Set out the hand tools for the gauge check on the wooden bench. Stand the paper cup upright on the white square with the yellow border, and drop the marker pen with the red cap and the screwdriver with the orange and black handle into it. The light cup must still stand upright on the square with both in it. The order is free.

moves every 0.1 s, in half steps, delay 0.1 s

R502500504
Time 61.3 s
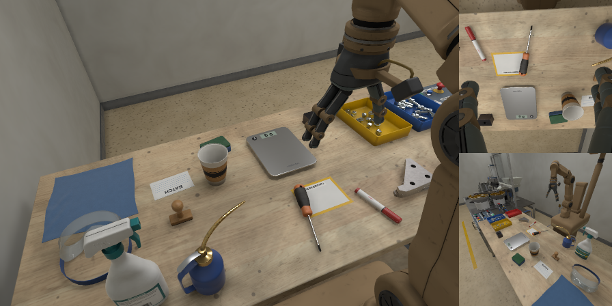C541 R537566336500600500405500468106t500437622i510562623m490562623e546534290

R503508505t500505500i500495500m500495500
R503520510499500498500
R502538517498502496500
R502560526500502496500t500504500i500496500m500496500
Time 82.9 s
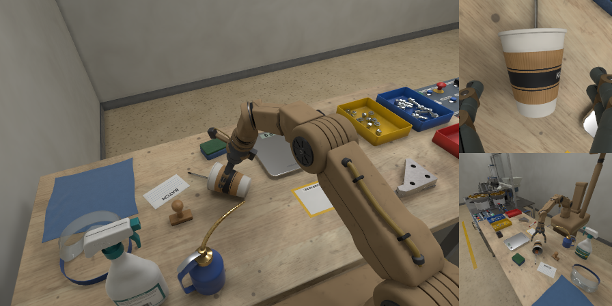C541 R488635388475593528543485589102t500441623i510558623m490558623e525566327

R486504489515508477500
R488504490515506481500
R492504493511504487500
R494502497508502494500
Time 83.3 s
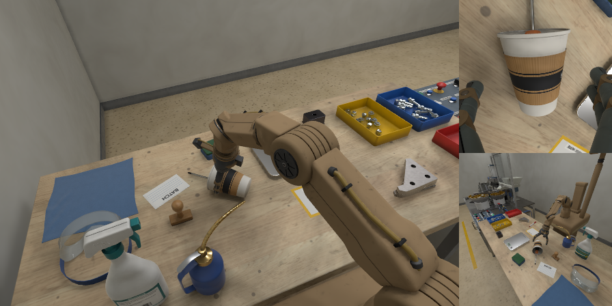C541 R485636386494592540543466584102t500441623i510558623m490558623e518566322

R499502498505502497500
R502500499
hold
hold
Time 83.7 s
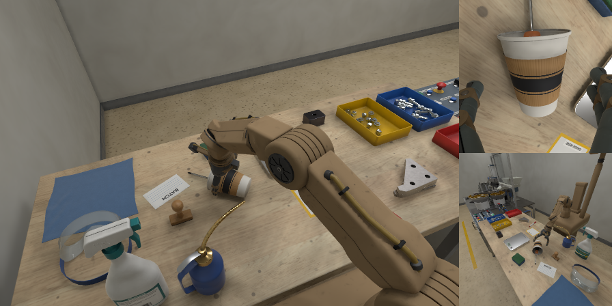C541 R484636385498590544543461581102t500441623i510558623m490558623e516566321

R501510506t500501500m500499500
R501522511t500502500i500499500
R502534517t500504501i500497501m500497501
R502542521t500502500i500499500m500499500
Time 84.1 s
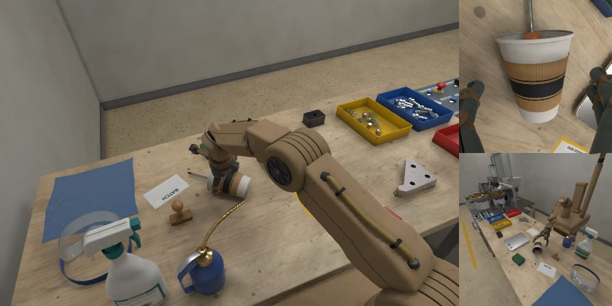C541 R484640387498590544543462582100t500443623i510557623m490557623e516568322

R500542522t500503501i500498501m500497501
R501538520
R501528515t500499500i500501500m500501500
R501520511t500501500i500499500m500499500
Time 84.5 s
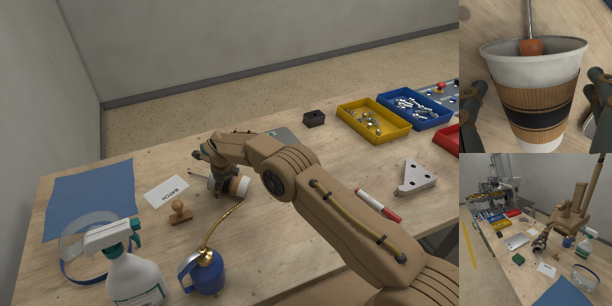C541 R484649391498590543543462582095t500445623i510555624m490554624e515578326

R501514506
R500508504
R502502504t500499499i500501499m500501499
Rt500500499
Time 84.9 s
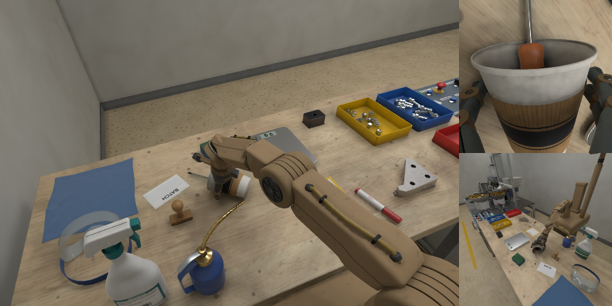C541 R483651392498590544543462582094t500446623i510555624m490554624e515583327

R503500501500498500500t500502500i500499500m500499500
Rt500500499i500501500m500500499
Rt500499500i500499500
Rt500501500i500498500m500499500
Rt500507500i500493500m500493500
Rt500511499i500489499m500487500
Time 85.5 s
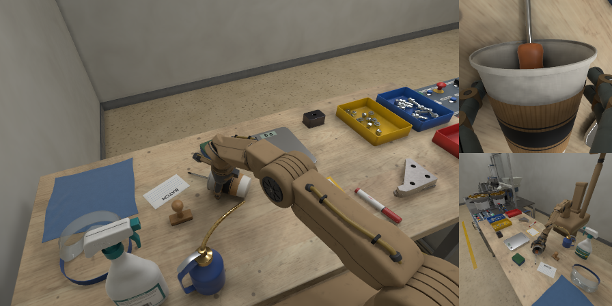C541 R484651393497590544543462582094t500446622i510554624m490554623e515583327

Rt500510500i500490500m500488500
Rt500507500i500489500m500488500
Rt500497500i500501500m500495500
Ri500498500m500498500
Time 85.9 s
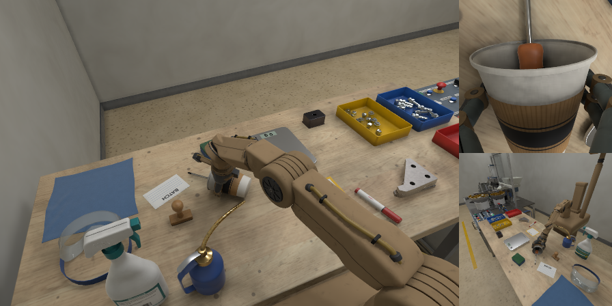C541 R484651393497590544543462582074t500455622i510545623m490542623e515583327

Rt500502501i500496500m500497500
Rt500505501i500493500m500494500
hold
Rt500509500i500490500m500490500
